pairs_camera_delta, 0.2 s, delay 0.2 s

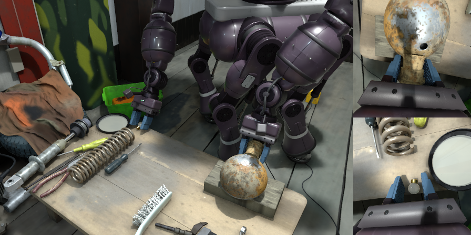R -135 24 1125, -34 94 6, -81 -33 49, 40. L 212 103 862, -22 95 23, -86 -30 42, 49. Camera 662, 0 -84 -55

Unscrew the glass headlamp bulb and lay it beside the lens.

R: position x=-5 y=-41 z=-21 | L: position x=+0 y=+24 z=+22 rotation rx=-2.4 ry=-1.2 rz=+0.9 grip=-10
